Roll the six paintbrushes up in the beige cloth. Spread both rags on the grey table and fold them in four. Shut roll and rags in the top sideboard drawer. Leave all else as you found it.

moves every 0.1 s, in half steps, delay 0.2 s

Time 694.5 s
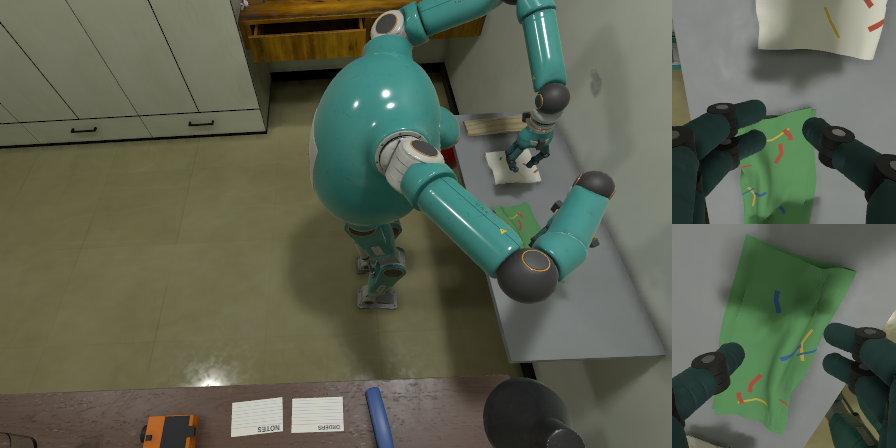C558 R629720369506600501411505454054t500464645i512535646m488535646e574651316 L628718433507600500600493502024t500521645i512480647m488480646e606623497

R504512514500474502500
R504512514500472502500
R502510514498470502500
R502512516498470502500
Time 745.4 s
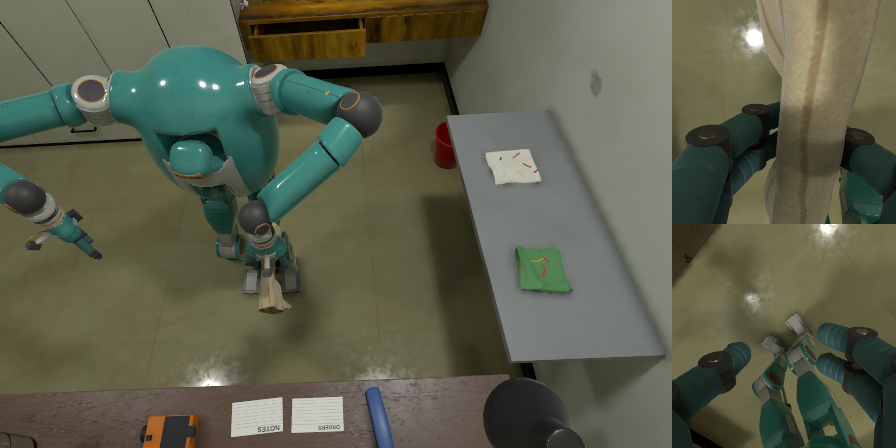C558 R326715369500600500423500564044t500469646i512530647m488530647e265651412 L452722356500600500400500493018t500534645i512500647m488498646e506634398

R500522500e495530491 Le514516498
R498522500500500500500e493532491 Le512520500
R500530500e494538489 Le514528496
R500528500e495538491 Le516528500
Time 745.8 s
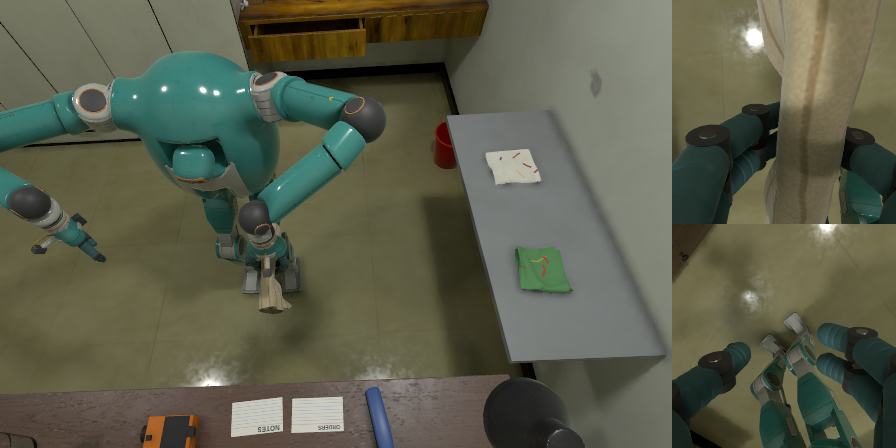C558 R326720369500600501423500564044t500469646i512530647m488530647e264657411 L451722356500600500400500493018t500534645i512500647m488498646e508637397

R500532500e495542493 L502494500e514532500
R500536502e495544493 L502498502e512534500
R500536498e495544493 Le510534501
R500544502e495552491 Le510544499
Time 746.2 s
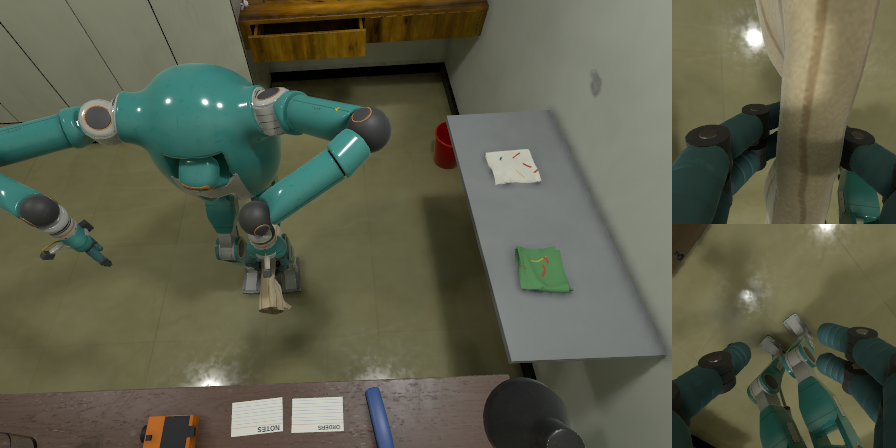C558 R326727370500600502423499564044t500469646i512530647m488530647e263667408 L452722356500600500400500493018t500534645i512500647m488498646e512644396

R498536500e495548495 Le508542501
R500538500e497548494 L500498502e508544499
R500540500e497546494 Le506540499
R500542500e497546496 L500500500e502536498
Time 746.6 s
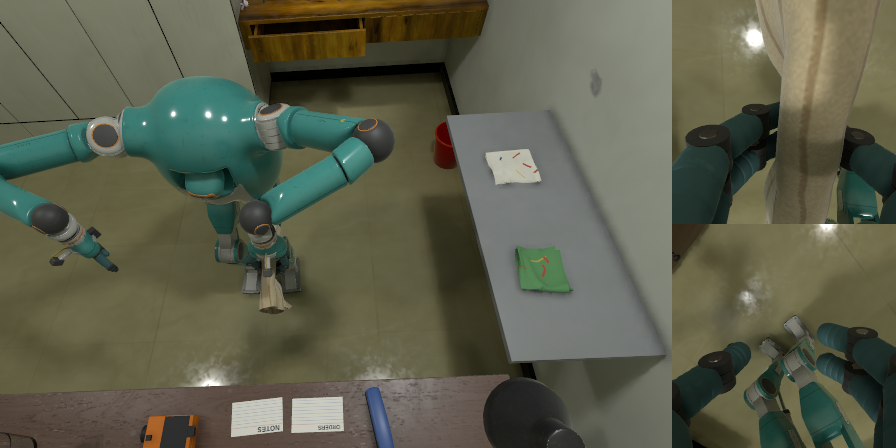C558 R326736370500600501423499564044t500469645i512530647m488530647e262677407 L451722356500600500400500493018t500534645i512500647m488498646e514652396

R500544500e497548496 Le502538498
R500542500498500500500e497546496 L500500500e502538498
R500540500e497544496 Le500536498
R500538500e497544496 Le499536496
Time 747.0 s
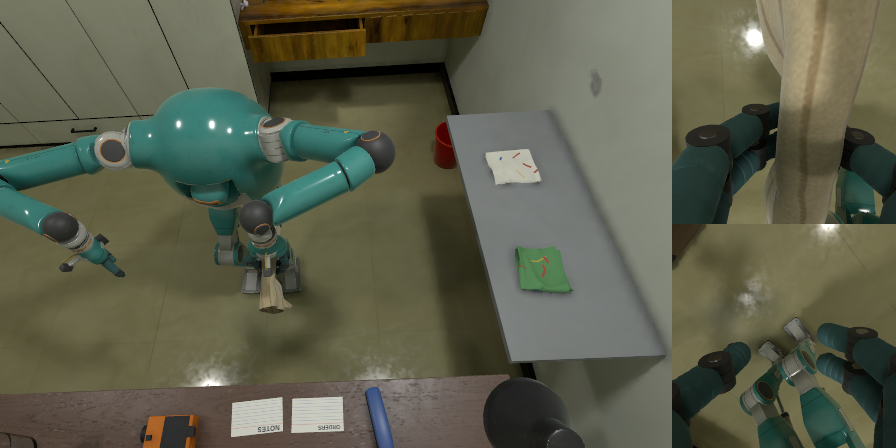C558 R326745370500600501423499564044t500469646i512530647m488530647e261688406 L451722356500600500400500493018t500534645i512500647m488498646e515661396

R500538500e499542496 L502500500500500498500e499534496
R500536500e499540496 L500500500e497532496
R500532500e499540496 Le497534496
R500530500e500538498 L500500500e497530496
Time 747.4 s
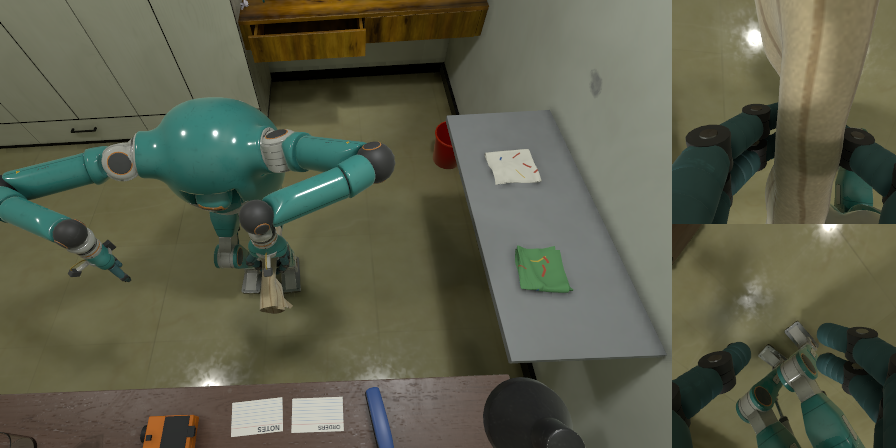C558 R326754369500600501423500564044t500469646i512530647m488530647e261697405 L452722356500600500400500493018t500534645i512500647m488499646e515669396

R500526498e500532498 Le499522496
R500524500e500526498 L500502500e499518496
R500522500e500524498 Le500516498
R500516500e500520498
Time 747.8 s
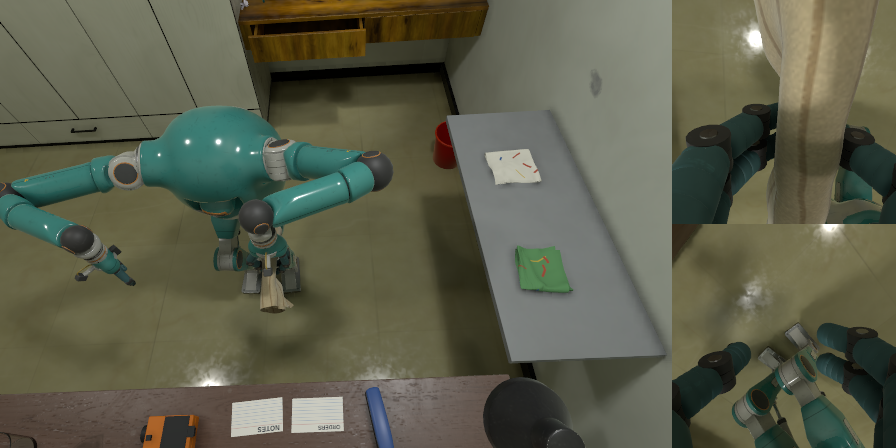C558 R326760369500600500423500564044t500469646i512530647m488530647e260705405 L452722356501600499400500493017t500534645i512500647m488499646e515675395

R498510500e502516498 L500500500
R500508500e500512498
Re500508498
hold
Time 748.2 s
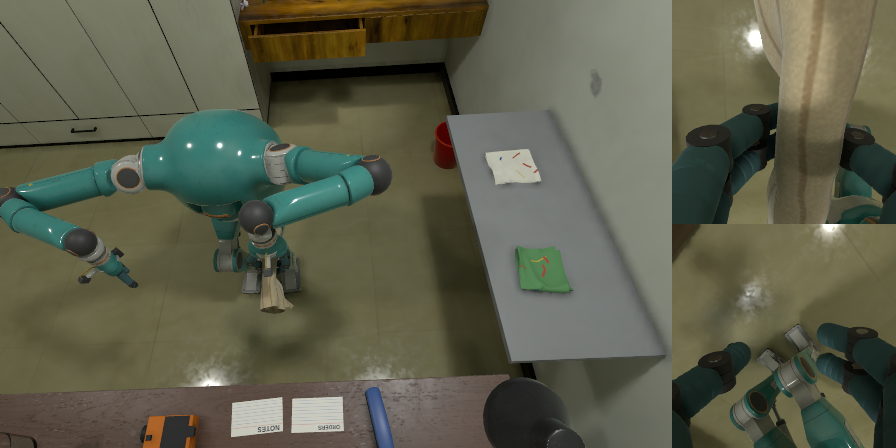C558 R326764369500600500423500564044t500469646i512530647m488530647e260709405 L452722356501600500400501493017t500534645i512500647m488499646e514678394

hold
hold
hold
hold
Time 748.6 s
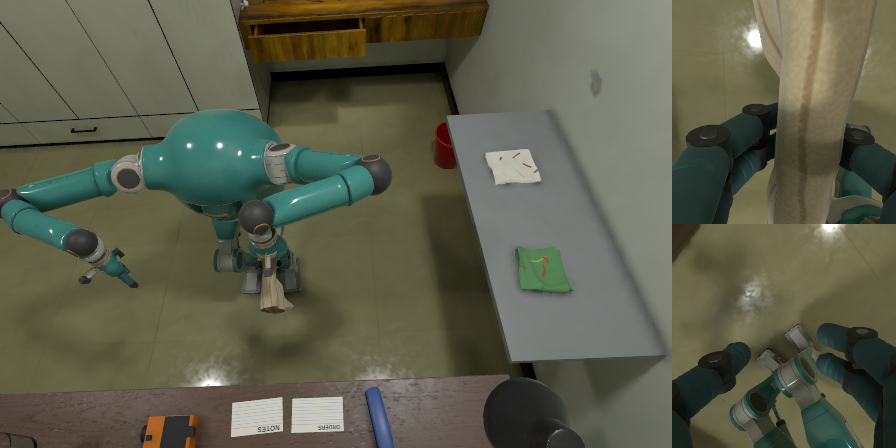C558 R326764369500600501423500564044t500469646i512530647m488530647e260710404 L451722356501600500400501493017t500534645i512500647m488499646e514678394

hold
R502502500500500498500
R510502501501504494500
R522504501503506490500
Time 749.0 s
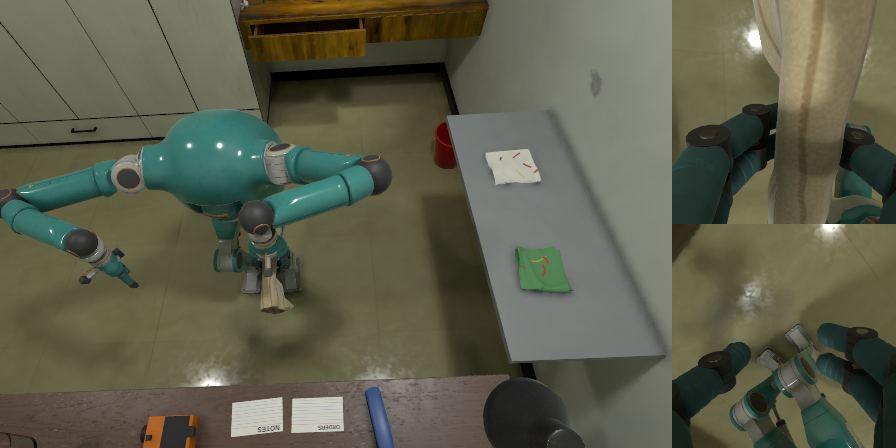C558 R326764369500600501423500564044t500469646i512530647m488530647e260710404 L451722356501600500400501493017t500534645i512500647m488499646e514678394

R535506501504510483500
R546508499507514477500
R557506500510518472500
R565502501512520468500e505518489
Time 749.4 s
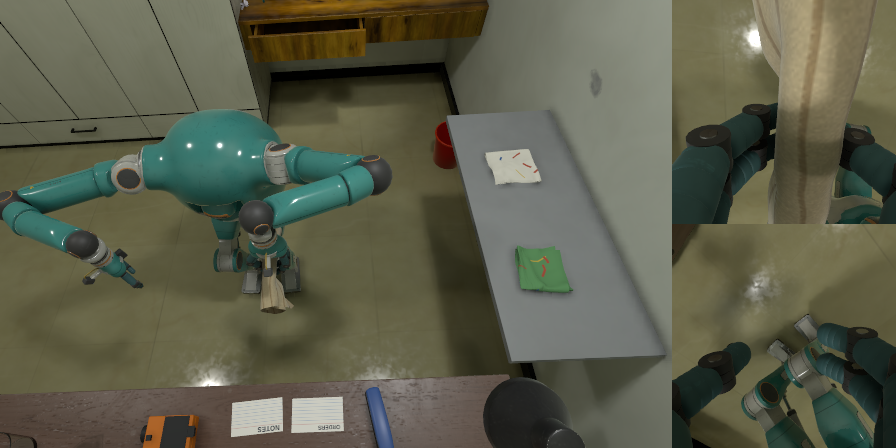C558 R331765369508600502426505567044t500469646i512530647m488530647e260712404 L451722356501600500400501493017t500534645i512500647m488499646e514678394

R575496500515524462500e507518489
R584490496518530457500e505526489
R590484493524534454500e506532487
R591474489529538451500e508534487
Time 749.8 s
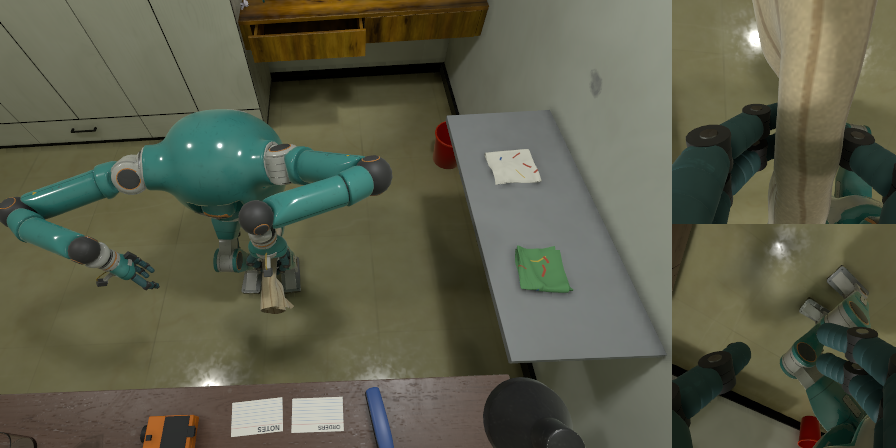C558 R346765370533594508440515578044t500469646i512530647m488530647e261717401 L451722356501600500400501493017t500534645i512500647m488499646e514678394

R593464485535540449500e510538486
R594454477541544446500e512544486
R588446465546546443500e512544488
R578440455552548442500e513546490
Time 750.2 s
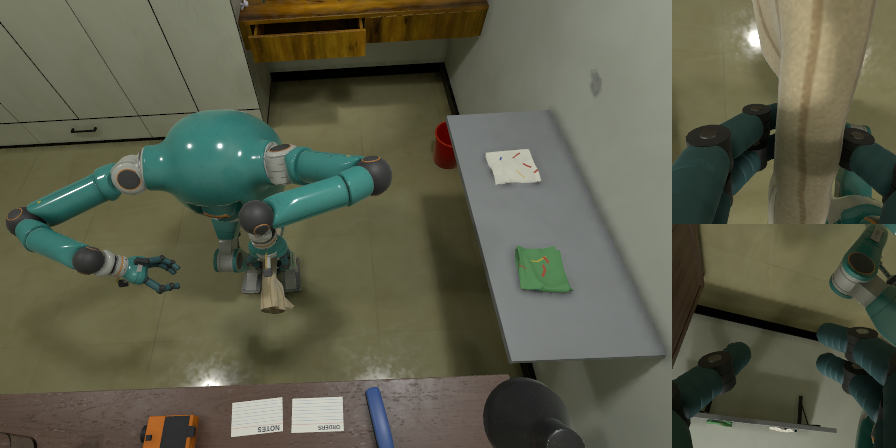C558 R367759367567574512470512594044t500469646i512530647m488530647e264725397 L451722356501600500400501493017t500534645i512500647m488499646e514678394

R569434442558550441500e517550490
R555434430566550440500e521552489
R539440416570550440500
R525450404574550439500
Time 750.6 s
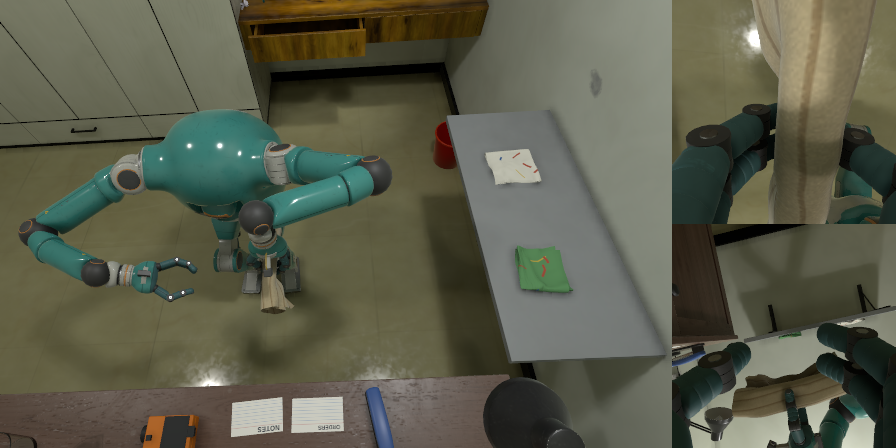C558 R385745357594534504504478598044t500469646i512530647m488530647e267735394 L451722356501600500400501493017t500534645i512500647m488499646e514678394

R512464397578548438500
R506480398578544440500
R505494406579540442500
R506506416577536443500
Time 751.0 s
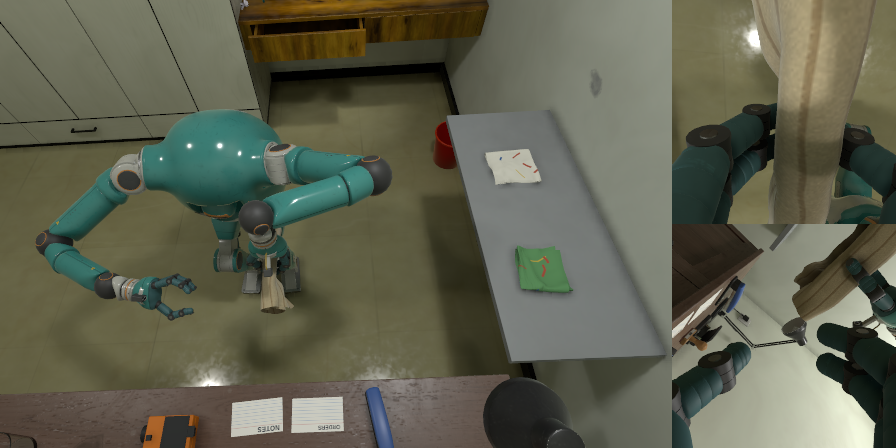C558 R391733336597495476512425565044t500469646i512530647m488530647e273747392 L451722356501600500400501493017t500534645i512500647m488499646e514678394

R507520424576534441500e548546481
R507534432575532443500e548540479
R506544443571530444500e548536481
R505556453567530446500e550534483
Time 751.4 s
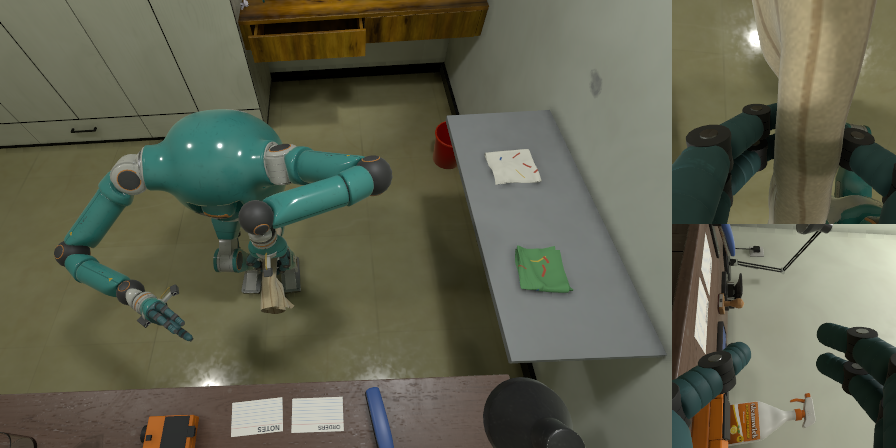C558 R392734316579480442483402511044t500469646i512530647m488530647e282757388 L451722356501600500400501493017t500534645i512500647m488499646e514678394

R507562463563530449500e550532483
R508570473562528451500e550530485
R508574485556528456500e549526487
R507572495551530458500e549522487
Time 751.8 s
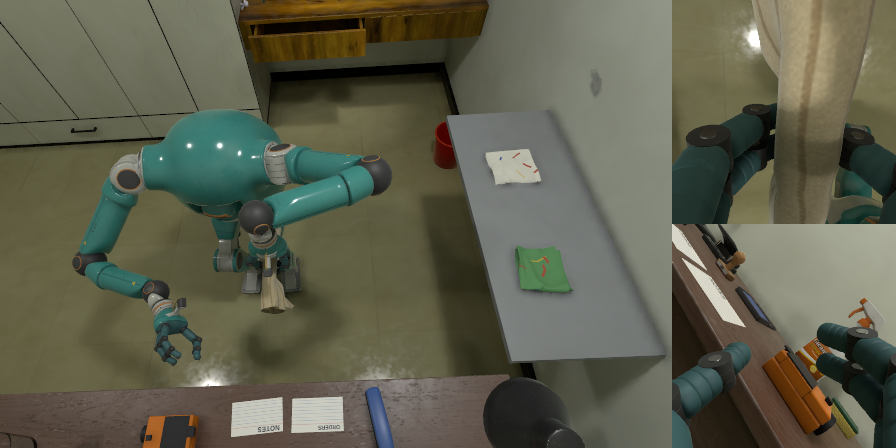C558 R393746305556488418443423473044t500469646i512530647m488530647e293764384 L451722356501600500400501493017t500534645i512500647m488499646e514678394

R508570503547530463500e547520489
R510568511544528468500e545518492
R508562517538528472500e541516492
R507556521535526475500e539514492
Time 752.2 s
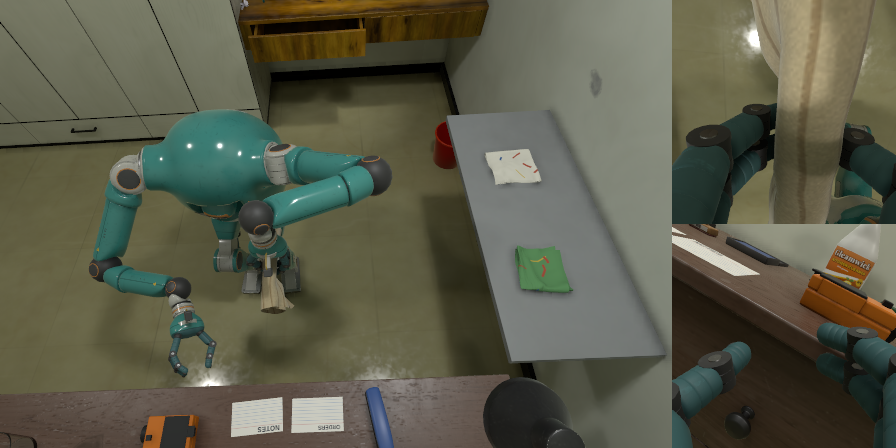C558 R394762303536508407416459464044t500469646i512530647m488530647e303770382 L451722356501600500400501493017t500534645i512500647m488499646e514678394

R507550523529524478500e536510495
R507544523526522482500e532508496
R505538522522520487500e528508496
R503530520517516490500e524506499
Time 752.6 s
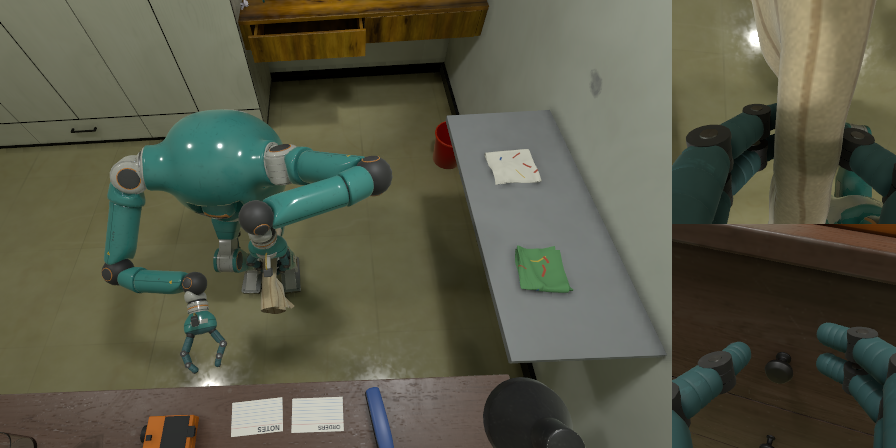C558 R395775307521527406404486475044t500469646i512530647m488530647e312773380 L451722356501600500400501493017t500534645i512500647m488499646e514678394

R505524518513514490500e518504499
R502518516509510493500e516504498
R501512510508506497500e510502499
R501504504504504499500e506500499
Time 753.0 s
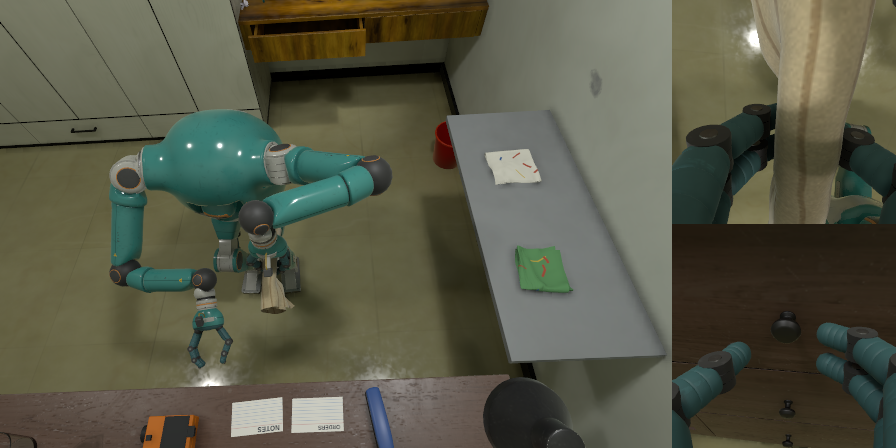C558 R396783312512538408401498486044t500469646i512530647m488530647e317774380 L451722356501600500400501493017t500534645i512500647m488499646e514678394

hold
hold
R500500500
hold
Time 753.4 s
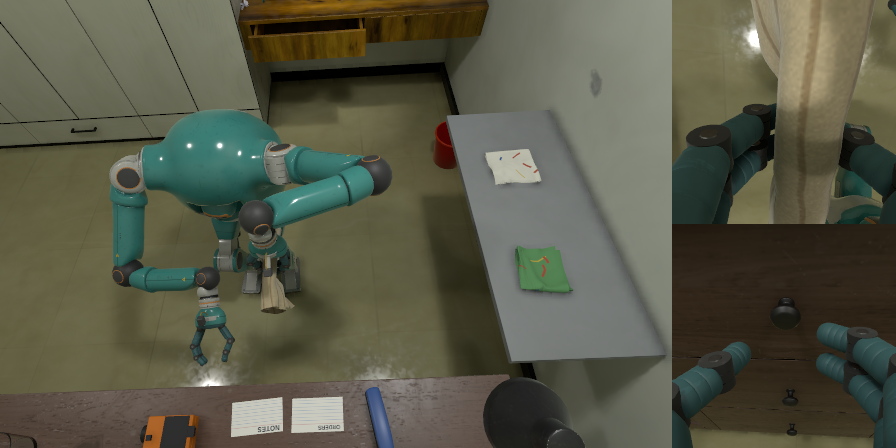C558 R396784313509541409401500490044t500469646i512530647m488530647e318774380 L451722356501600500400501493017t500534645i512500647m488499646e514678394

hold
Lt500491499
hold
Lm500508497
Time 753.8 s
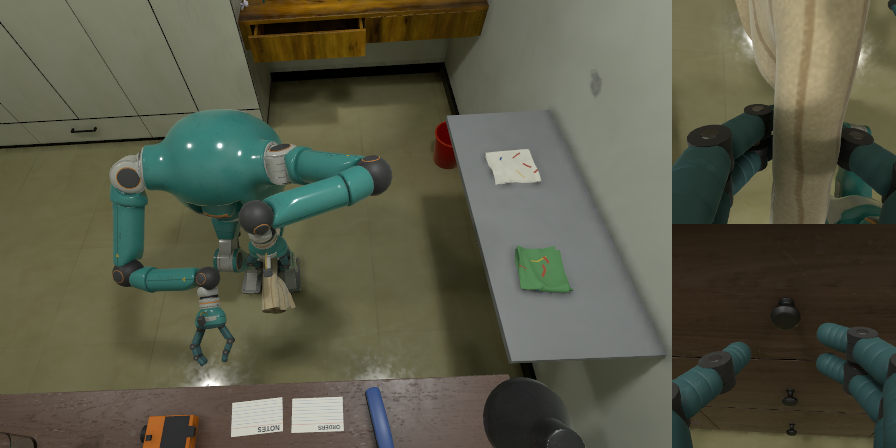C558 R396784313509541409401500490044t500469646i512530647m488530647e318774380 L451722356501600500400501493016t500533645i512501646m488499646e514678394

Lt500490498
Ri500501500m500501500
R501504492t500492500i500508500m500508500e503506506
R501510482500502498500e510516515
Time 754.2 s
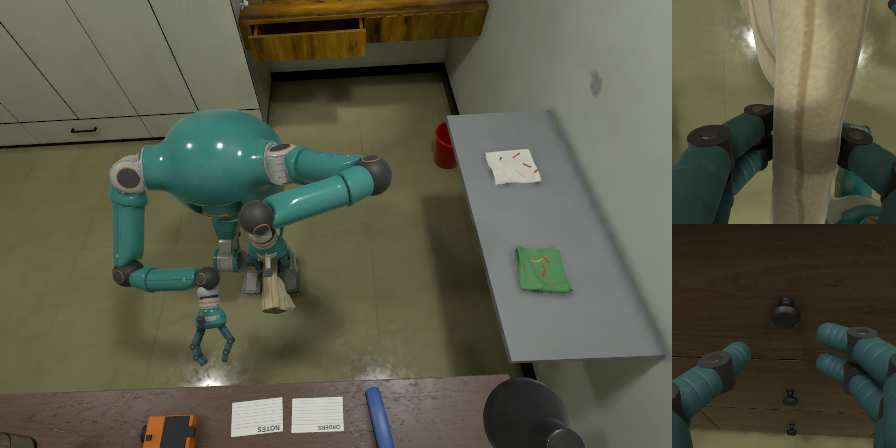C558 R396784313509541409401500490044t500469646i512530647m488530647e318774380 L451722356501600500400501493015t500533645i512501646m488499646e514678394

R504514471498502498500t500494500e517522520
R505516467496502501500e521524519 Lm500508496
R505516465e523522519
R503516465498502498500e525520519
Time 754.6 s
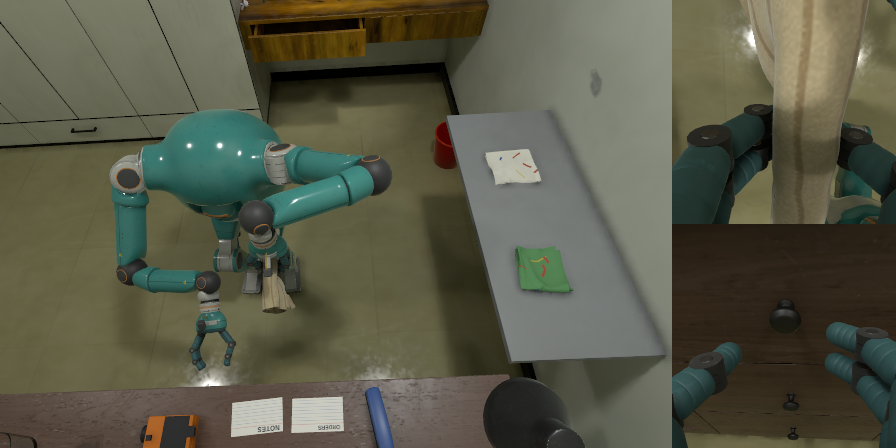C558 R397786310509540409400500490058t500462646i512537647m488537647e321777382 L451722356501600500400501493015t500533645i512501646m488500646e514678394

R503514467498502498500e525518519
R504514471496502501500e527516516
R503510479e520512513
hold
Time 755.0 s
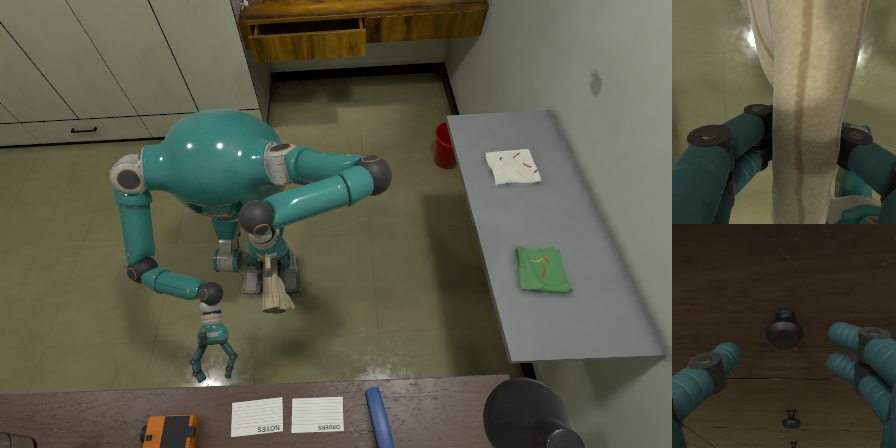C558 R398790302508539408400500492059t500461646i512538647m488538647e326782386 L451722356501600500400501493015t500533645i512501646m488500646e514678394

hold
hold
hold
hold
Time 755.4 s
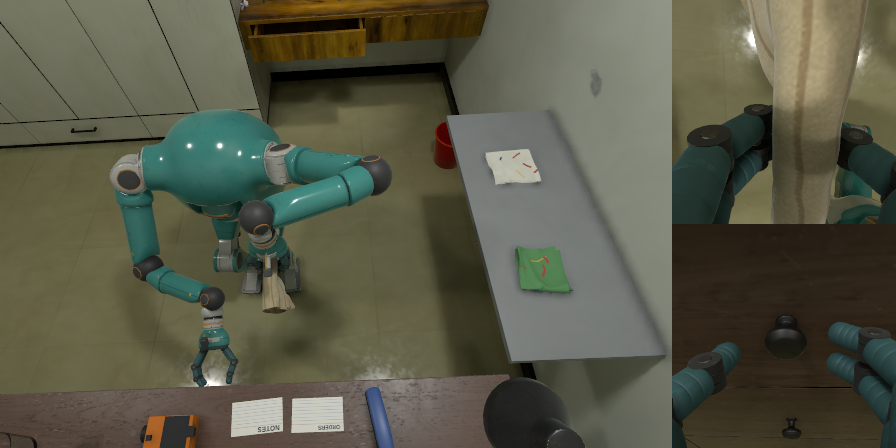C558 R398791299507537407400500493059t500461646i512538647m488538647e329783388 L451722356501600500400501493015t500533645i512501646m488500646e514678394

R500502498
R499502496
R501502492e511506508
R501502490e516510512
R501506490e513508508
R501506490500502498500
